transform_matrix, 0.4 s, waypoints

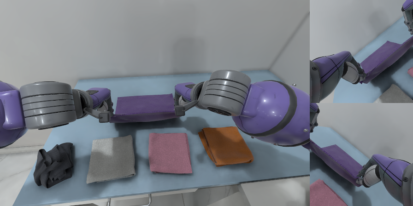R 472 -122 938, 14 2 -99, 98 13 14, 0, tips 17 38 125, 22 52 126, 5 50 127, -12 47 122. L 472 117 939, 14 -2 -99, -98 15 -14, 0, tips 14 -41 124, 21 -45 124, 5 -51 127, -12 -47 122. Base. Head -6 46. Camera 178 -8 1277, 69 -7 -72, -10 -100 0
right matrix: -0.130 0.982 0.137 0.472 0.991 0.129 0.019 -0.122 0.001 0.138 -0.990 0.938; gripper: 0.000; thumb: 0.017 0.038 0.125; index: 0.022 0.052 0.126; middle: 0.005 0.050 0.127; ring: -0.012 0.047 0.122
left matrix: -0.152 -0.978 0.142 0.472 -0.988 0.150 -0.023 0.117 0.001 -0.144 -0.990 0.939; gripper: 0.000; thumb: 0.014 -0.041 0.124; index: 0.021 -0.045 0.124; middle: 0.005 -0.051 0.127; ring: -0.012 -0.047 0.122
base: 0.000 0.000 0.000
head: -0.098 0.801

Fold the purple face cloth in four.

right matrix: -0.130 0.983 0.127 0.476 0.991 0.130 0.012 -0.122 -0.005 0.128 -0.992 0.938; thumb: 0.019 0.072 0.108; index: 0.019 0.031 0.116; middle: 0.005 0.037 0.120; ring: -0.012 0.048 0.122
left matrix: -0.152 -0.980 0.132 0.478 -0.988 0.150 -0.022 0.116 0.002 -0.133 -0.991 0.939; thumb: 0.019 -0.073 0.108; index: 0.019 -0.029 0.115; middle: 0.005 -0.038 0.120; ring: -0.012 -0.048 0.122
head: -0.100 0.801
